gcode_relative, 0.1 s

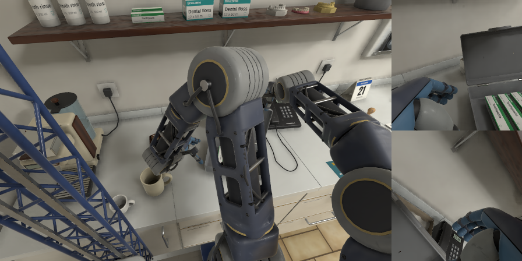R 462 579 281, 8 25 -97, 35 90 26, 53, tips 13 7 105, 18 73 105, 3 73 105, -10 73 102. L 184 510 139, 66 -1 -75, -9 -99 -6, 81, tips 13 10 104, 18 -88 105, 3 -89 105, -10 -88 102. Camera 79 81 685, 15 70 -70, 98 -21 0

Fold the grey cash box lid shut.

T1 G91 G1 X-6.0 Y16.2 Z-8.7 A0.5 B0.0 C2.1 S53.7
T2 G91 G1 X-0.5 Y1.1 Z-11.9 A-0.9 B-0.9 C2.3 S80.6
